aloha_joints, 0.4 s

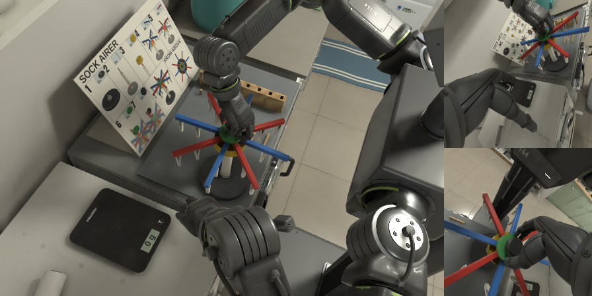R joints 114 12 -108 91 137 -80 -99, 412 23 264, 22 -5 -97, -95 22 -23, 47, tips 13 10 104, 20 69 106, 6 69 105, -8 33 56, -18 33 50. L joints 99 96 -67 134 108 -81 7, 337 305 344, -6 5 -100, -82 57 8, 81, tips 13 10 103, 18 -89 104, 3 -90 105, -11 -90 102, -24 -88 86. Torso joints 785. Base. Camera 264 512 939, 18 -52 -83, -91 -42 7
[1.731, 1.682, -1.174, 2.346, 1.890, -1.413, 0.120, 1.00, 0.013, 0.010, 0.103, 0.018, -0.089, 0.104, 0.003, -0.090, 0.105, -0.011, -0.090, 0.102, -0.024, -0.088, 0.086, 1.983, 0.204, -1.885, 1.583, 2.398, -1.404, -1.726, 0.58, 0.013, 0.010, 0.104, 0.020, 0.069, 0.106, 0.006, 0.069, 0.105, -0.008, 0.033, 0.056, -0.018, 0.033, 0.050, 0.785, 0.000, 0.000, 0.000]

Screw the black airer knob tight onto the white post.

[1.731, 1.684, -1.174, 2.346, 1.890, -1.413, 0.118, 1.00, 0.013, 0.010, 0.103, 0.018, -0.089, 0.104, 0.003, -0.090, 0.105, -0.011, -0.090, 0.102, -0.024, -0.088, 0.086, 1.983, 0.202, -1.885, 1.583, 2.397, -1.404, -1.724, 0.45, 0.012, 0.015, 0.104, 0.020, 0.064, 0.106, 0.006, 0.064, 0.105, -0.008, 0.033, 0.056, -0.017, 0.033, 0.050, 0.785, 0.000, 0.000, 0.000]
